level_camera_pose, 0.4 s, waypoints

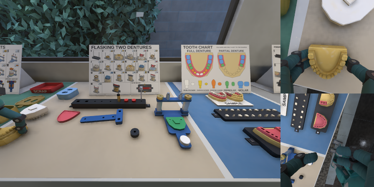R 360 28 134, 0 100 0, 36 0 -93, 34, tips 0 -27 130, 12 25 130, -12 25 131. L -431 252 205, 1 100 1, 96 -1 29, 64, tips 0 41 145, 12 -42 147, -12 -39 147. Base. Head 0 28. Camera 1070, 0 47 88, 100 0 0
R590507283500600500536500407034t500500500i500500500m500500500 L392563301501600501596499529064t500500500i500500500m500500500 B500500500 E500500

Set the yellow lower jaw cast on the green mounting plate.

R590507283500600500536500407035 L392548301501600501596499529049t500476494i500519497m500521496
